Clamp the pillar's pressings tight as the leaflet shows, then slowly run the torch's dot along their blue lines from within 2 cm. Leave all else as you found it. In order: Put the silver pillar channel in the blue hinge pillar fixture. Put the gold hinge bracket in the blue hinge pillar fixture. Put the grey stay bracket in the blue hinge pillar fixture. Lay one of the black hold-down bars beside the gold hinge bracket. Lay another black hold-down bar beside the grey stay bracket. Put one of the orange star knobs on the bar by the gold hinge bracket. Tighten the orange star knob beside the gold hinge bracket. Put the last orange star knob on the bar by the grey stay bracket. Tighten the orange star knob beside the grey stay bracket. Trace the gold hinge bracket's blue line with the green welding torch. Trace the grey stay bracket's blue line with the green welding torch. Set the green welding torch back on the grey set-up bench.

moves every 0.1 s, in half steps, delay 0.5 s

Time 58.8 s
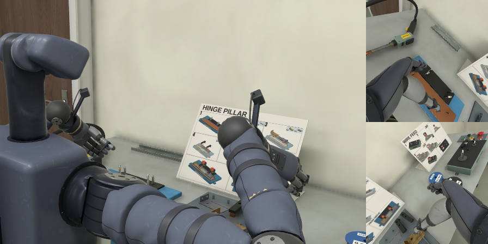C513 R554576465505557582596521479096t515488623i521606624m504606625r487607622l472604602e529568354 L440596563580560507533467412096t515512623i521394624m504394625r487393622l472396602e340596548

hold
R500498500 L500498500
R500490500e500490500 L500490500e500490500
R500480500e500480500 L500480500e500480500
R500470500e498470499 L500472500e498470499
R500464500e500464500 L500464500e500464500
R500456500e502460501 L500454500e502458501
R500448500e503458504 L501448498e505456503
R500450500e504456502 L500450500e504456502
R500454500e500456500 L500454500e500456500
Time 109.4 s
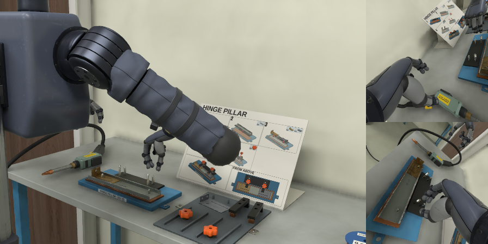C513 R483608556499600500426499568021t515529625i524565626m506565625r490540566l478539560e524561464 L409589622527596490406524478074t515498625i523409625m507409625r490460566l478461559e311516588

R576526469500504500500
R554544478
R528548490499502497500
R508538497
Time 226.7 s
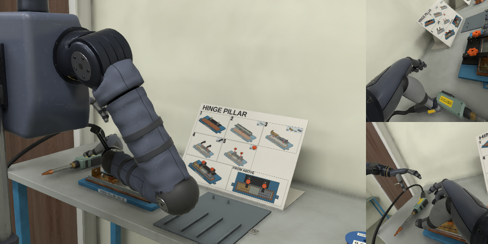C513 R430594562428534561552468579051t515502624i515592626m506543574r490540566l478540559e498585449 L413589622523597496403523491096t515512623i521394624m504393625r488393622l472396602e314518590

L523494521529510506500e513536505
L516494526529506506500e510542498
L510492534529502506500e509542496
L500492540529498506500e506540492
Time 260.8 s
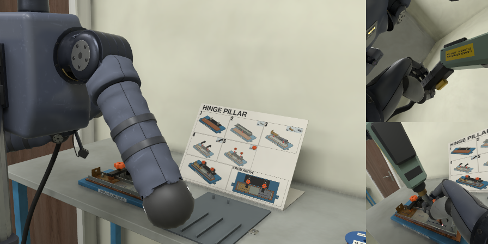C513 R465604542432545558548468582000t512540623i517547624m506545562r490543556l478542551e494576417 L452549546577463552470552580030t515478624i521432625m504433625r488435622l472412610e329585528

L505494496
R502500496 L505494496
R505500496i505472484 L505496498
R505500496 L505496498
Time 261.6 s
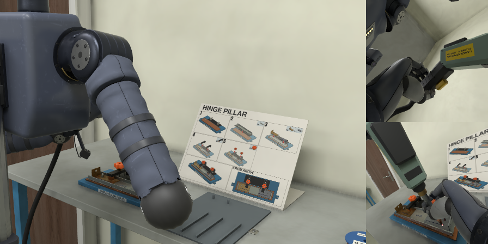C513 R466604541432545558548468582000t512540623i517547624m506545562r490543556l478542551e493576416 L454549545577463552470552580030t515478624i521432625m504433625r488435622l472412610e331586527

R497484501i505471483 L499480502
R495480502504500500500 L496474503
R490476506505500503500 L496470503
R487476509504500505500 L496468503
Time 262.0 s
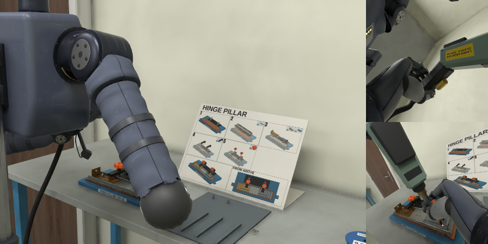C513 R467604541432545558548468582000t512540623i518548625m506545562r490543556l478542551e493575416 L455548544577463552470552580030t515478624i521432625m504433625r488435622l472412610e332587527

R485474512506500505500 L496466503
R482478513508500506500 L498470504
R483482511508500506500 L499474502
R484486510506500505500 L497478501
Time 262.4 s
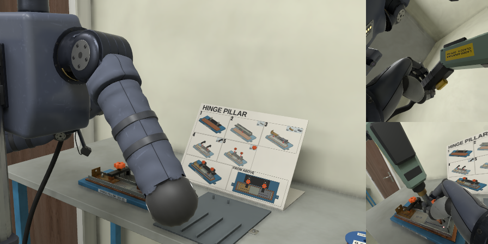C513 R466600541431544558548467581000t512540623i518547624m506545562r490543556l478542551e496574416 L454545545577463552470552580030t515478624i521432625m504433625r488435622l472412610e332587529

R487488507506500505500 L498482499
R493494505 L500488500
hold
L502494501
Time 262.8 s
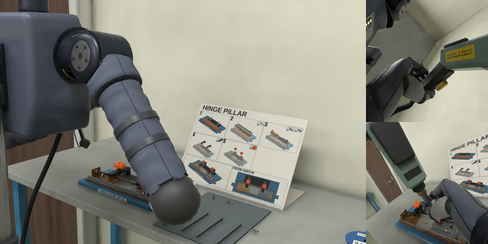C513 R463595544429538560550467580000t512540623i518547624m506545562r490543556l478542551e495575418 L454539545577463552470551580030t514479624i521433625m504434625r488434622l472412610e332587532

hold
hold
hold
Lt496469490i500514495m500505499
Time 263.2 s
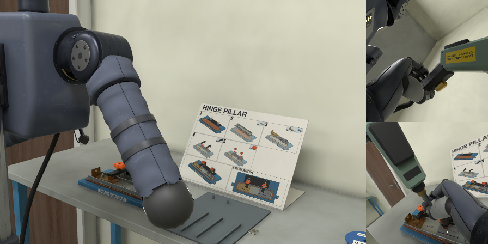C513 R461593545428535560551467580000t512540623i518547624m506545562r490543556l478542551e494577419 L453537545577463552470551580030t513479624i521434625m504434625r488434622l472412610e332587532

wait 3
Lt497469491i499513496
L500494500502500501500
hold
hold
Lt498468490e501500512
Le498496530
Le497494546
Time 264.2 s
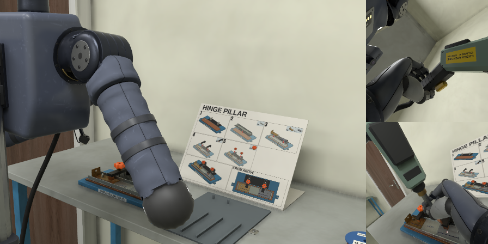C513 R461593545428535560551467580000t512540623i518547624m506545562r490543556l478542551e494577419 L453537545577463552470551580030t514479624i522434624m504434625r488434622l472412610e332587532

Le498494548
L502496501e500494547
Le500494547
Le502494548
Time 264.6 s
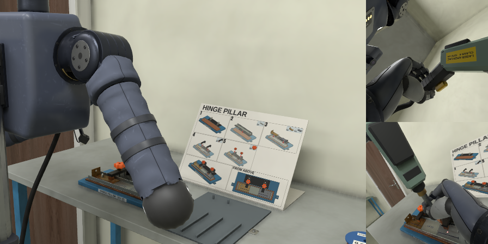C513 R461593545428535560551467579000t512540623i518547624m506545562r490543556l478542551e494577419 L453537545577463552470551580030t514479624i522434624m504434625r488434622l472412610e332586535

Le503492547
R498498499 Le505490547
Le506488550
Lt499468490r500505498e508486554
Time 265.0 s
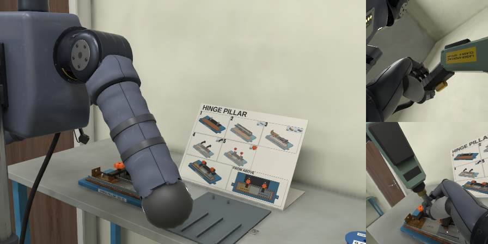C513 R461593545428535560551467579000t512540623i518547624m506545562r490543556l478542551e493577419 L453537545577463552470551581030t514479624i522434624m504434625r488434622l472412610e331585544

Le509484556
Le513482558
Le516478562
Le521474565
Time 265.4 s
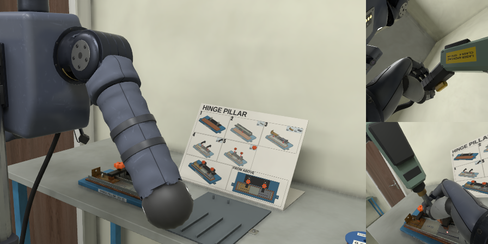C513 R461593545428535560551467579000t512540623i518547624m506545562r490543556l478542551e493577419 L453537545577463552470551580030t514479624i522434624m504434625r488434622l472412610e331583555

Le524470566
Le529468566
Le533466566
Lt500468490r500504499e537464564
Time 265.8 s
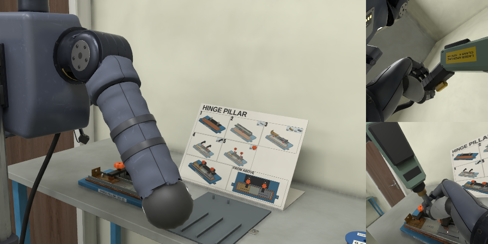C513 R461593545428535560551467579000t511540623i518547624m506545562r490543556l478542551e493577419 L453537545577463552470551581030t514479624i522434624m504434625r488434622l472412610e334578567

Le541460561
Le544458559
Le549456554
Le538466540
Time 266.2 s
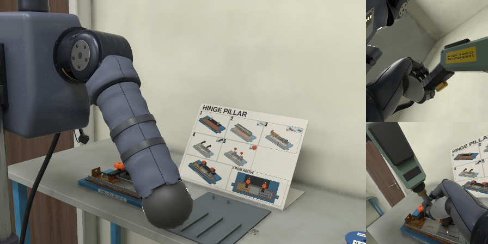C513 R461593545428535560551467579000t511540623i518547624m506545562r490543556l478542551e494577419 L453537545577463552470551580030t514479624i522434624m504434625r488434622l472412610e339571581

hold
hold
hold
Rt502516494i503484492
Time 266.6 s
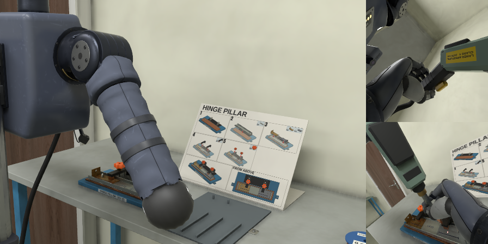C513 R461593545428535560551467579000t511540623i518547624m506545562r490543556l478542551e494577419 L453537545577463552470551580030t515479624i522434624m504434625r488434622l472412610e348563594

Rt500502499i500498499
Rt500499500i500501500
Rt500497500i500502500
Rt500497500i500503500 Lt501468490
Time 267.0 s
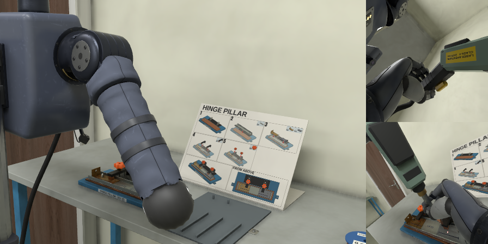C513 R461593545428534560551467579000t511540623i518547624m506545562r490543556l478542551e494577419 L453537545577463552470551581030t515479624i522434624m504434625r488434622l472412610e350561596

Rt501493500i499510500m500500502r500499502l500499501
Rt503485501i499517501m500499506r500498503l500498504
Rt503478501i499521501m500497508r500497505l501497504
Rt503484501i499519501m500500508r500499506l501499505
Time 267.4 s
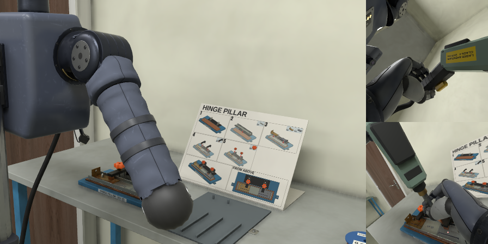C513 R461593545428534561551466579000t511538623i517549625m506545562r490543556l478542551e493577419 L454537545577463552470551581030t515479624i522434625m504434625r488434622l472412610e350561596

Rt502493500i499512500m500501508r500499504
Rm500502508r500500504l500500503
Rm500501507
Rm500500505r500500502l500500502
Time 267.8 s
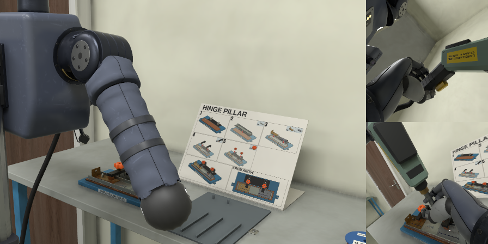C513 R461593545428534561551466579016t513523624i516565625m506543568r490541559l478540554e493577419 L454537545577463552470551581030t515479624i522434624m504434625r488434622l472412610e350561596

Rm500500503
Rm500500503l500500501
Rm500500502
hold
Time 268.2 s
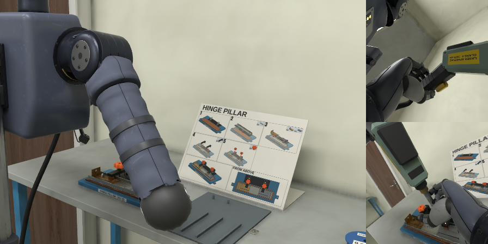C513 R461593545428534561551466579030t515516624i515577625m506544577r490540565l478539558e493577419 L453537545577463552470550581030t514479624i522434624m504433625r488434622l472412610e350561596

Rm500499499 Lt503468490
Rm500499498
Rm500500498
Rm500500498
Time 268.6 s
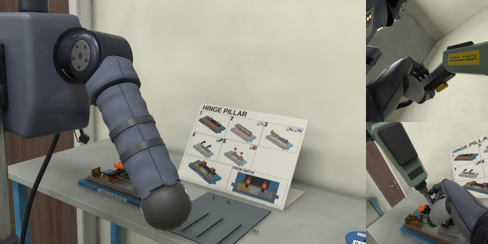C513 R461593545428534561551466579030t515516624i515577625m506544580r490540566l478539559e493577419 L454537545577463552470550581030t514479624i522434624m504433625r488434622l472412610e350561596

Rm500500498
R505500494m500500497
R520502483m500501497
R534502473m500501497 Lt503467489
R547502466
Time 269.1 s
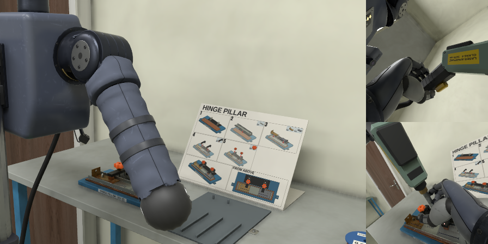C513 R461593545428534561551466579029t515516624i515577625m506543578r490540566l478539559e493577419 L453537545577463552470550581030t514479624i522434624m504433625r488434622l472412610e350561596

R555498463m500500501 L500494504
R559492467m500500501 L497492519498498499500t498468490i498515495
R562482476e508480484 L493488535497496501500
R563470487e522478491 L491484549496494503500t496469490m500505498
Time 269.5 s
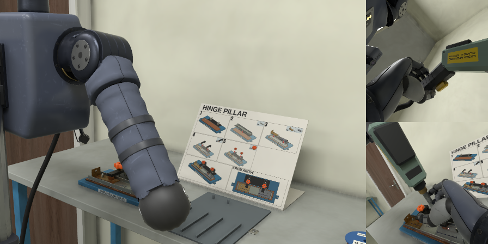C513 R464594543428534561551466579029t515516624i515577625m506544574r490540566l478539559e491576415 L453537545577463552470551581030t516479625i522433625m504434625r488435622l472412610e350561596

R562462493e533474497 L489482562496494503500
R564458497e538474499 L486480571494492504500
R564458497 L482480574494490504500
R563458496 L474482572494490504500
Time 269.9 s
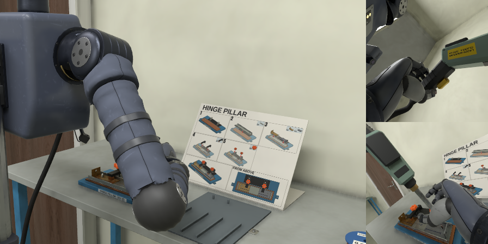C513 R476592536428535561551466579030t515516624i515577625m506544574r490540566l478539559e491572410 L453536548576463553469552580030t519478624i521432625m504434625r488436621l472412610e348558597

R556462495 L467486569494490504500t496469490e444440496
R540470496 L461490568494488504500e446440491
R526480498 L456494565494488504500e443440484
L450496562494488504500t495469490e442440477
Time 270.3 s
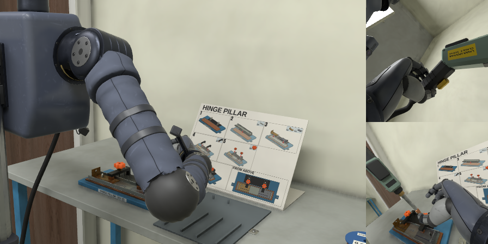C513 R490584534428535561551466579030t515516624i515577625m506544574r490540566l478539559e499566409 L450533562574468559463554576030t518478624i521432625m504434625r487436621l472412610e338548599

L448498559493488505500
L443500554493488505500
R499500497 L440502548493488505500
L437504544493488505500
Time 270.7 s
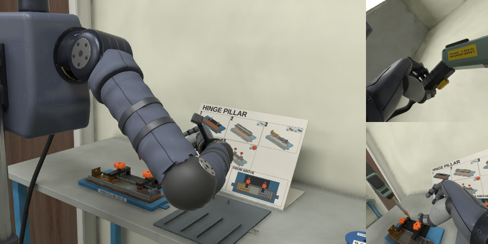C513 R501577534428535561551466579030t515516624i515577625m506544574r490540566l478539559e504562410 L443532578570473566456556570030t517478624i521432625m504434624r487436621l472412610e326535597

L438506542493488505500
L436510541494488504500
L435512539494488504500
L434514536493488505500
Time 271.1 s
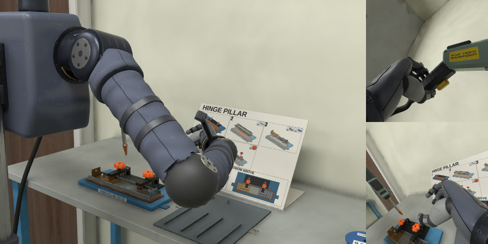C513 R502576534428534561551466579030t515516624i515577625m506544574r490540566l478539559e504562410 L430533591565479573448558563030t516479624i521433625m504434624r487435622l472412610e314522590

L432514532493488505500
L429514529493488505500
L426512525494488504500e484462461
L426512521494490504500t495468490i500514496e486462461
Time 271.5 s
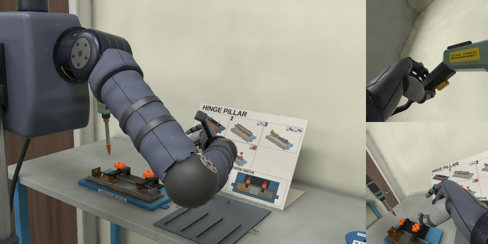C513 R502576534428534561551466579030t515516624i515577625m506544574r490540566l478539559e504562410 L416535600559485580441560555030t516479624i521433624m504434624r487435622l472412610e306510582

L431516516493490505500
L440524512492492507500
L454534510492494507500
L473540504492496507500
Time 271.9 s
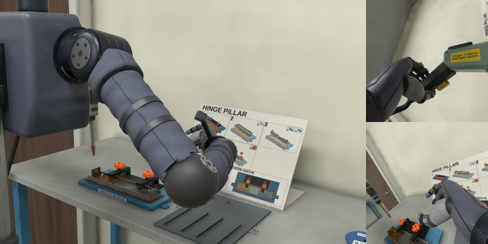C513 R502576534428534561551466579030t515516624i515577625m506544574r490540566l478539559e504562410 L400539608552491585435560546030t516479624i521433624m504434624r487435622l472412610e302500574

L489542499492496507500
L498542499492498507500t499467489i499511496
L504544505488500510500
L514544516485500512500
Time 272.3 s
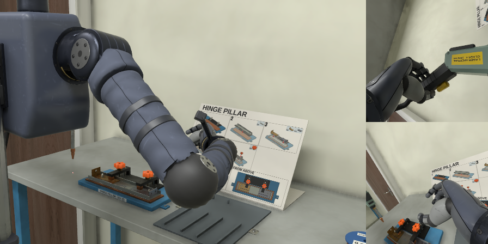C513 R502576534428534561551466579030t515516624i515577625m506544574r490540566l478539559e504562409 L386544611547497588430560539030t513480625i522434624m504434624r487434622l472412610e301494570

L526542529483500516500
L537548541478500520500t502469490i500514496r501506498
L542552549477498522500t508471491i500517495m501509497r501508497
L542558550477498524500t512471491i500516496r501507498
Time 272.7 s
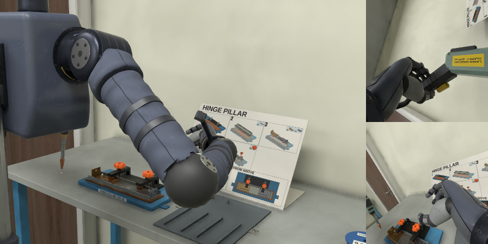C513 R502576534428535561551466579030t515516624i515577625m506544574r490540566l478539559e504562409 L383555612545505589427559534031t513480625i521434624m504434624r487434622l472412610e302498573

L539564547477500524500
L537566541478500525500
L535564536481500524500
L537546541486500520500t501469489m500508497r500503499
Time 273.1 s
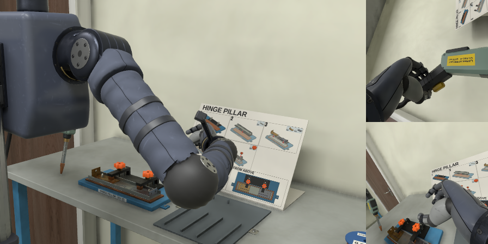C513 R502576533428534561551466579030t515516624i515577625m506544574r490540566l478539559e504562410 L390562620544518588421555528030t504475623i521430625m503430626r487430623l472412610e303502576

L536552539486500520500
L535558536486500520500t498469489m500507498
L532560534485500521500t497469489
L527562530483500520500t496470489
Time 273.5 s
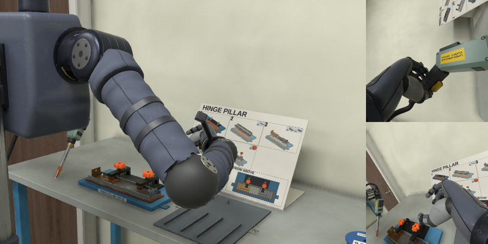C513 R502577534428535561551466579030t515516624i515577625m506544574r490540566l478539559e504562409 L399575631538538584412544520031t514477624i521430625m504432625r487434622l472412610e306509582

L525564526486502520500t495470489
L522566523486502520500t494470489
L520568519486502520500
L517570515486504520500t492471489i500518495m501508497
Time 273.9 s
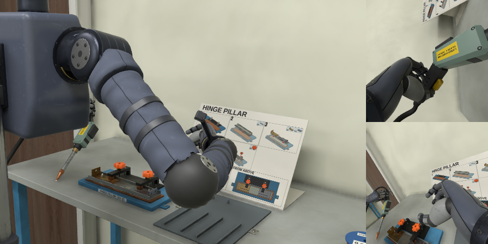C513 R502576534428535561551466579030t515516624i515577625m506544574r490540566l478539559e504562409 L406589640531553579407533515031t515476624i521429625m504432626r487434622l472412610e311519588

L514566512486504520500
L509560509486504518500
L508548506489504517500
L504536502491504513500
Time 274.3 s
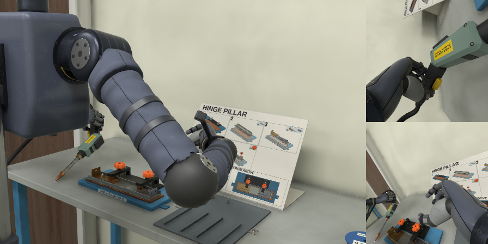C513 R502576534428535561551466579030t515516624i515577625m506544574r490540566l478539559e504562409 L411605646522567571403520511031t514476624i521429626m504431626r487434622l472412610e319528594

L503524499493504510500
L499522497494504508500t491471489r501503499
L501512498496504507500
hold
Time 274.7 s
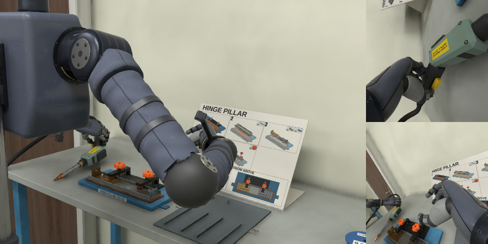C513 R502576534428535561551466579030t515516624i515577625m506544574r490540566l478539559e504562409 L413620649513577562401508511031t514475624i521428626m504431626r487433622l472412610e328532599

L500500500
hold
hold
hold
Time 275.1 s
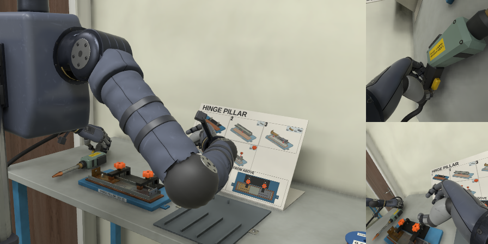C513 R502576533428534561551466579030t515516624i515577625m506544574r490540566l478539559e504562409 L413626649508582557401502512031t513475624i521428626m504431626r487433622l472412610e333531602

L500502500t495484496i500511498m501505498r501502500
Lt499499500i500501500m500501500r500501500l500499500
Lt500501500i500499500m500499500r500499500
Lt500502500i500497500m500497500r500497500l500497499
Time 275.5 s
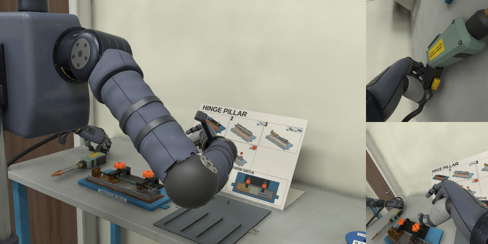C513 R502576533428534561551466579030t515516624i515577625m506544574r490540566l478539559e504562409 L413626649508582557401501512031t513475624i521428626m504431626r488433622l472412610e333531602

Lt499502500i500496500m500496500r500495500l500496499
Lt500506500i500493500m500491500r500490500l500493497
Lt501511500i500492500m500489500r500487500l500492497
Lt501511500m500492499
Lt501508500l500496498
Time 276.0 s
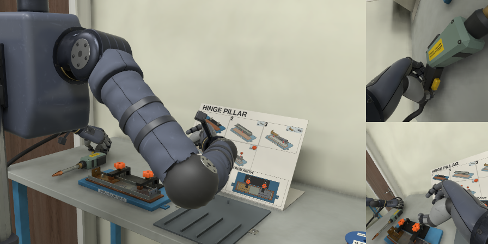C513 R502576533428534561551466579030t515516624i515577625m506544574r490540566l478539559e504562410 L413626648508582557401501512036t514479624i521427626m504430626r488432622l472411609e333531602

Lt501501500l500501500
Lt501498500l500502501
Lt500497500l499502501
Lt500498500l499502501
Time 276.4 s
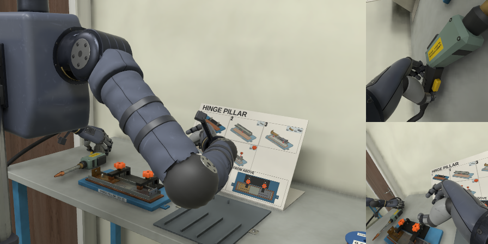C513 R502576533428534561551466579030t515516624i515577625m506544574r490540566l478539559e504562410 L413627649508582557401501513056t514489624i521418626m504419626r488419622l472404607e334531603

hold
Ll500503501
Ll500504500
Ll500503500
Le504492505
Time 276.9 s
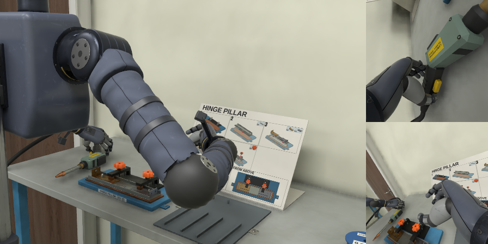C513 R502576533428534561551466579030t515516624i515577625m506544574r490540566l478539559e504562409 L413627649508582557401501513057t515490624i521417626m504418625r488417622l472408608e334531603

L500498500l500502500
L502494501
L500494500
L500490500
L501482498
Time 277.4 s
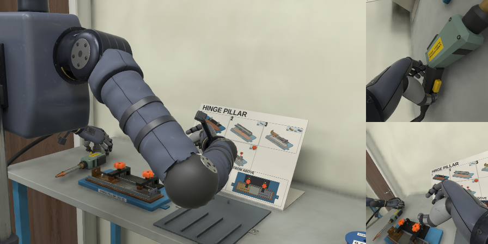C513 R502576533428534561551466579030t515516624i515577625m506544574r490540566l478539559e504562409 L413627649508582557401501513057t515489624i521417626m504418625r488417622l472413609e334531603

L500468500
L498456499
L499446497t500499500
L495438493
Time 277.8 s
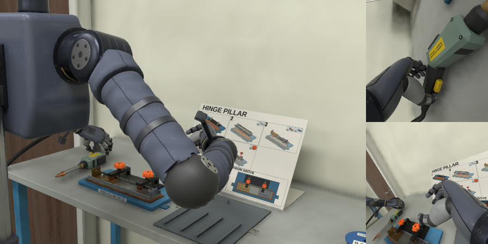C513 R502576533428534561551466579030t515516624i515577625m506544574r490540566l478539559e504562409 L413626649508582557401501513057t515489624i521417626m504418625r488417622l472415609e334529603

L489432486
L486444484500500500500
L493472492
hold
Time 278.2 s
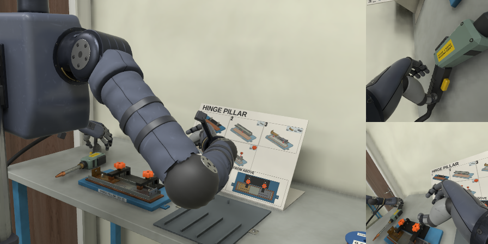C513 R502576533428534561551466579030t515516624i515577625m506544574r490540566l478539559e504562409 L413618648508582557401501513057t515489624i521417626m504418625r488417622l472415609e333521604

hold
hold
L500500500
hold
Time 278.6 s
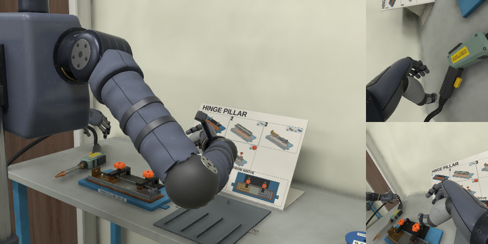C513 R502576533428534561551466579030t515516624i515577625m506544574r490540566l478539559e504562409 L411605645508582557401501513056t515489624i521417626m504418625r488417622l472415609e329511602

L497498489501504498500
L492500471504510497500
L484502452505518498500
L477502430506524496500
